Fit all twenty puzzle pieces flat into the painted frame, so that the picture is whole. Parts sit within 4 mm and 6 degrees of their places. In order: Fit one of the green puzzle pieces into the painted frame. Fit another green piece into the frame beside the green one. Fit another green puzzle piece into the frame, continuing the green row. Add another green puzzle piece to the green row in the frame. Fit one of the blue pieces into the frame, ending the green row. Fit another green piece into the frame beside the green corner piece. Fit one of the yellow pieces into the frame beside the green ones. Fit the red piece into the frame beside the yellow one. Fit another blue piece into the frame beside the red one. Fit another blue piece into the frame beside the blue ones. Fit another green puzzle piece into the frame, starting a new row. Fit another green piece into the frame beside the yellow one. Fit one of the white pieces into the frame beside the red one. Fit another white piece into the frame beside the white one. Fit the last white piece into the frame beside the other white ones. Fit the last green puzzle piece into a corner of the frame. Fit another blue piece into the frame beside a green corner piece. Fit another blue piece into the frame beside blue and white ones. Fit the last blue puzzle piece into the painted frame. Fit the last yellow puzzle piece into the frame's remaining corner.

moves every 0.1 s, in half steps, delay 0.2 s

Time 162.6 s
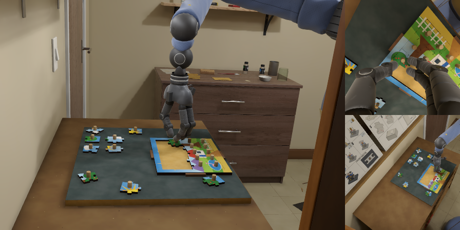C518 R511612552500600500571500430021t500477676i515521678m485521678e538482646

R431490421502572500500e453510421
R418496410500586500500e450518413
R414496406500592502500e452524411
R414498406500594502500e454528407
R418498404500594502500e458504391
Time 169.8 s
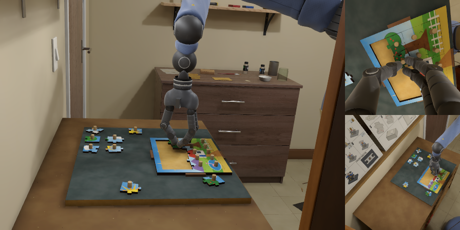C518 R514613539500600500596500474002t500488677i515514679m485511678e532473631

R502508498
R500506500500502500500
R502504500
hold
R502498498
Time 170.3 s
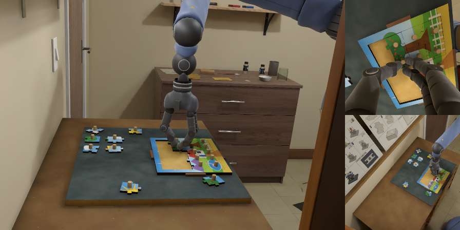C518 R514615540500600500596500473002t500488677i515514679m485511678e531474631

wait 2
R502500498t500501499i500498499
Rt500499500i500499500
Rt500498500i500502500m500502500
Rt500497500i500503500m500503500
R502496498t500496500i500505500m500505500
R502494498t500491500i500508500m500508500
R502488498t500491500i500507500m500508501
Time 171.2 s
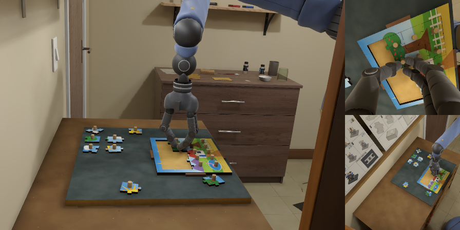C518 R514615540500600500596500473005t500486677i515515679m485512678e531475631

R502484498i500504499
R502478498t500498499i500501499m500503500
R498476500500498500500i500499500
R480474504500486500500i500499500m500501500
R458476509502470500500e506480500
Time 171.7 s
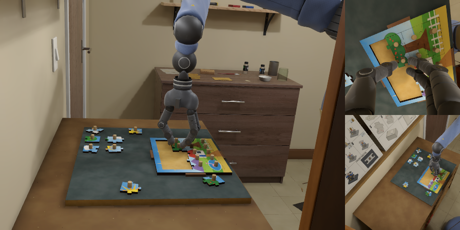C518 R514612540500600500596500473023t500476677i515523678m485521678e532473632

R430482515502450500500e502480492
R410490520500434500500e500478484
R396496524500428502500e498472476
R393496528500424502500e493478468
R395496528500422502500e489486466
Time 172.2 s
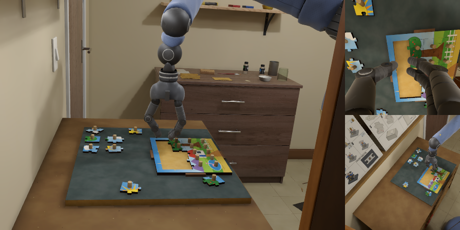C518 R499608543501600500600499507022t500477676i515522678m485522678e533468630

R393498528500422502500
R391498528500422504500
R408502526500436504500e483512470
R436506517500454504500e484530486
R466508511502472502500e488538502
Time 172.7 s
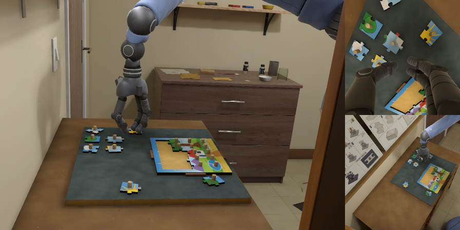C518 R470608551501600500571499570022t500477676i515522678m485522678e530463621

R490508504e490536506
R500504498500498502500e494530510
Re496526512
hold
hold
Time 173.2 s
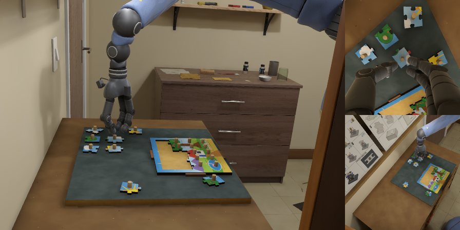C518 R460611554500600500553500585022t500477676i515522678m485522678e528469620

hold
hold
R502504498t500502500i500497500m500497500e494520500
R502512498t500504500i500495500m500495500e492532504
R502518498i500495500m500495500e492540508
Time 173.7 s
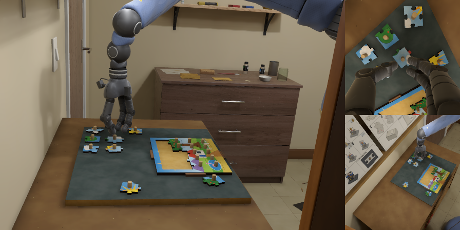C518 R460611553500600500553500585022t500477676i515522678m485521678e528471621

R502520498t500504501i500495500m500495500e492540508
R502516498t500504501i500495500m500495500e494536508
R504510498t500505500i500495500m500495500e494534506
Rt500506500i500494500m500495500
Rt500506500i500494500m500495500
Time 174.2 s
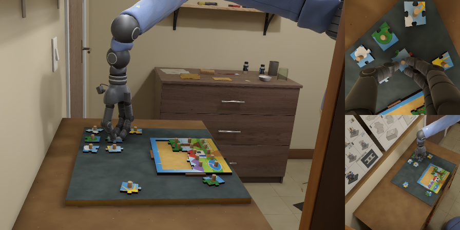C518 R460616553500600500553500585009t500483677i515515678m485514678e527478624

R502498498t500500499i500500499m500494500
Rt500501499i500498499m500500499
hold
R502496498
R502490498e498510500
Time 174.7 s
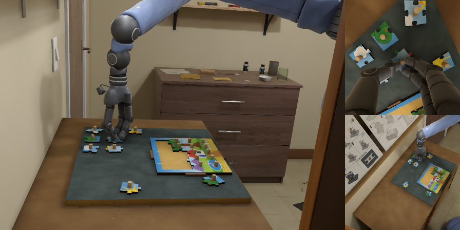C518 R460616553500600500553500585003t500485677i515513679m485509678e527480625

R504482498e500512506
R506470496500504500500
R514462494500510500500
R534460481500526500500
R553466471500544500500e508486510
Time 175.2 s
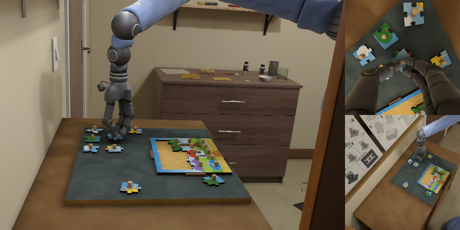C518 R461612553500600500555500584004t500485677i515513679m485511677e527481626

R573478463500562500500e506492508
R583486456500572500500e502506508
R589496456500576498500e500520512
R587498456500576498500e498522508
R587500458500576498500e496526504
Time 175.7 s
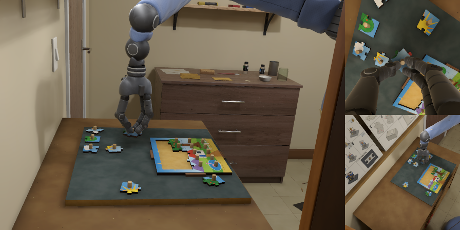C518 R478606545499600500588501547004t500485677i515513679m485511677e530478630

R587498458500576498500e496524504
R587500458500576498500e494522500
R585502458500576498500e492522494
R585506460500574498500e490522490
R571512469500562498500e492510488
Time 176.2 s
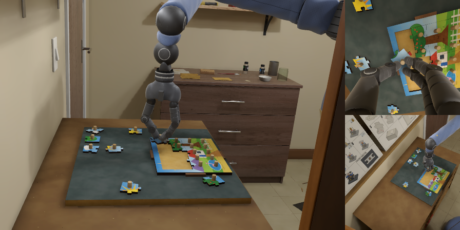C518 R501607534499600500598501479004t500485677i515513679m485511677e529482630

R552516477498544498500e496490484
R530518485500526498500e496488488
R514516494
R504512498500502500500
R502508498
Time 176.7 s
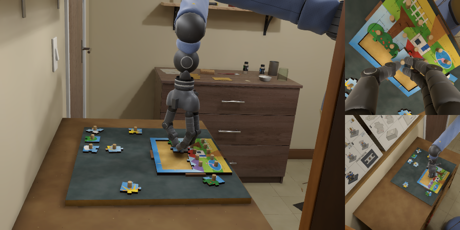C518 R514611528500600500580500441004t500485677i515513679m485511677e527482626

hold
hold
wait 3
R502498500500502500500
hold
R504498500500502500500
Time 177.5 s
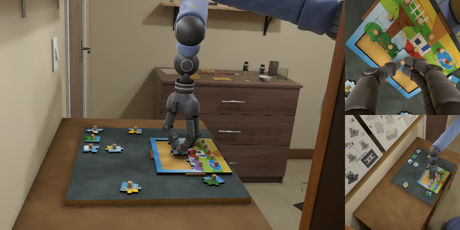C518 R514613528500600500580500441004t500485677i515513679m485511677e526484625

R504498498500502500500
hold
R502498498
R502502498
R502506498
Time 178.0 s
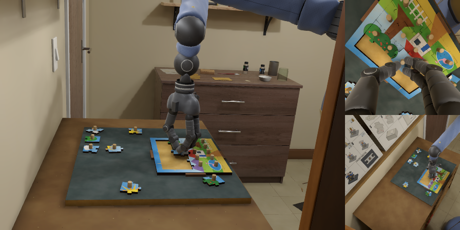C518 R515613528500600500579500439004t500485677i515513679m485511677e526484626

R502508498
R502506500
R502504500
R502502498500502500500
hold
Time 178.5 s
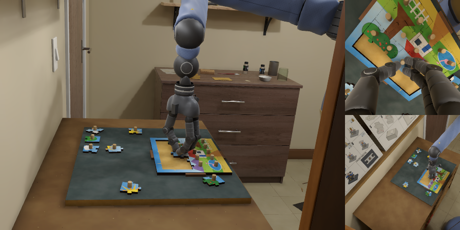C518 R515615528500600500579500439004t500485677i515513679m485511677e526485625

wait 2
R502500498t500501500i500499500
Rt500499500i500501500m500501500
Rt500497500i500503500m500503500
R502498498t500496500i500504500m500504500
R502494498t500495500i500505500m500505500
R502488498t500491500i500509500m500508501
R502484498t500495500i500506500
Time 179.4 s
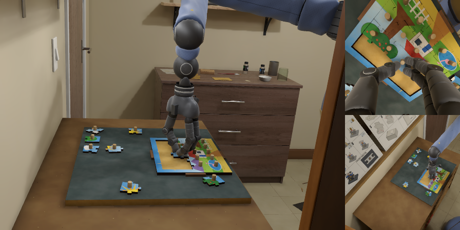C518 R515615528500600500579500438008t500483677i515515679m485513677e526486625

R502478500
R500474502500502500500m500503500
R484472508500512500500
R464476519500526500500m500501500e510490516
R437484537500544500500e515496530
